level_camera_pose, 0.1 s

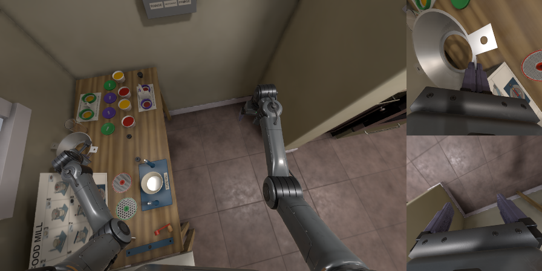R 240 743 382, 0 100 0, -100 0 4, 94. L -609 830 198, -33 90 28, 69 43 -58, 5. Base. Camera 1013, 0 93 36, 100 0 0
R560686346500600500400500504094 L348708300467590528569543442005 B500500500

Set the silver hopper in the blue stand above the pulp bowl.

L347698300466590529568544442000
